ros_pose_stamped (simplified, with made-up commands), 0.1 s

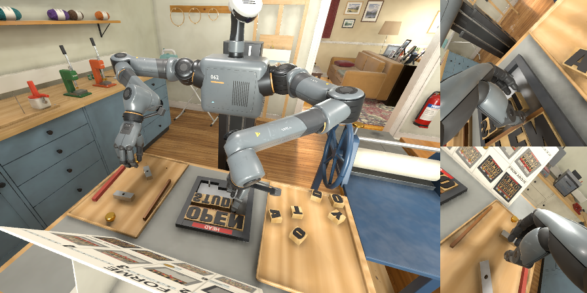R 505 -232 112, -1 -1 -100, 100 9 -1, 18, tips 17 29 124, 25 64 124, 6 64 124, -13 40 67. L 507 130 38, 14 -18 -97, 99 12 12, 47, tips 16 -15 124, 26 -78 125, 6 -78 125, -13 -41 64. Base. Camera 945 201 538, -80 -23 -55, -29 96 2
right_pose: {position: {x: 0.5052, y: -0.2318, z: 0.1120}, orientation: {x: -0.675, y: -0.738, z: 0.004, w: 0.000}}
right_gripper: {position: 0.0178}
right_thumb: {thumb_x: 0.0170, thumb_y: 0.0294, thumb_z: 0.1239}
right_index: {index_x: 0.0250, index_y: 0.0636, index_z: 0.1241}
right_middle: {middle_x: 0.0056, middle_y: 0.0638, middle_z: 0.1240}
right_ring: {ring_x: -0.0131, ring_y: 0.0403, ring_z: 0.0666}
left_pose: {position: {x: 0.5071, y: 0.1301, z: 0.0380}, orientation: {x: 0.662, y: 0.740, z: -0.019, w: 0.113}}
left_gripper: {position: 0.0466}
left_thumb: {thumb_x: 0.0164, thumb_y: -0.0152, thumb_z: 0.1236}
left_index: {index_x: 0.0264, index_y: -0.0782, index_z: 0.1247}
left_middle: {middle_x: 0.0056, middle_y: -0.0784, middle_z: 0.1246}
left_ring: {ring_x: -0.0132, ring_y: -0.0409, ring_z: 0.0641}
base: {forward: 0.0000, left: 0.0000, turn_left: 0.000}

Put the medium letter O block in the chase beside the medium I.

right_pose: {position: {x: 0.5051, y: -0.2319, z: 0.1120}, orientation: {x: -0.675, y: -0.738, z: 0.004, w: 0.000}}
right_gripper: {position: 0.0176}
right_thumb: {thumb_x: 0.0170, thumb_y: 0.0298, thumb_z: 0.1243}
right_index: {index_x: 0.0249, index_y: 0.0638, index_z: 0.1241}
right_middle: {middle_x: 0.0056, middle_y: 0.0640, middle_z: 0.1241}
right_ring: {ring_x: -0.0131, ring_y: 0.0396, ring_z: 0.0666}
left_pose: {position: {x: 0.5058, y: 0.1331, z: 0.0567}, orientation: {x: 0.662, y: 0.741, z: -0.019, w: 0.111}}
left_gripper: {position: 0.0465}
left_thumb: {thumb_x: 0.0165, thumb_y: -0.0156, thumb_z: 0.1236}
left_index: {index_x: 0.0261, index_y: -0.0777, index_z: 0.1247}
left_middle: {middle_x: 0.0056, middle_y: -0.0778, middle_z: 0.1245}
left_ring: {ring_x: -0.0133, ring_y: -0.0406, ring_z: 0.0655}
